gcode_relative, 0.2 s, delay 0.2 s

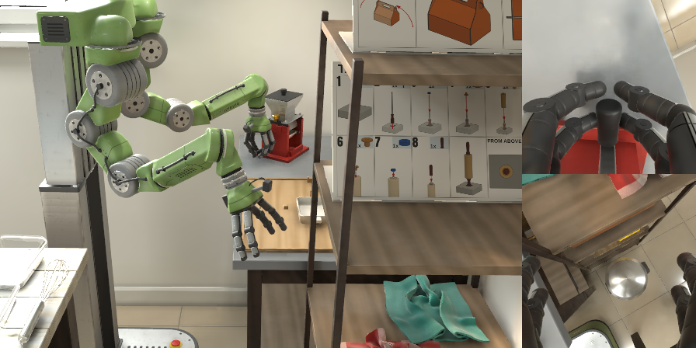R 453 -402 137, 44 -24 -87, -45 -89 2, 126, tips 18 -74 147, 18 74 147, -18 74 147, -18 -74 147. L 441 405 43, 7 2 -100, -86 51 -5, 6, tips 19 12 145, 18 -11 145, -18 -17 146, -18 16 147. Base. Camera 439 -1691 869, 0 92 -40, 100 0 2

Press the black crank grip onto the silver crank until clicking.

T2 G91 G1 X0.8 Y2.2 Z0.1 A0.0 B0.0 C0.0 S0.0
T2 M100 (thumb) 0.0 4.0 2.0
T2 M100 (index) 0.0 -6.7 2.8
T2 M100 (middle) 0.0 -6.5 2.7
T2 M100 (ring) 0.0 6.3 2.8
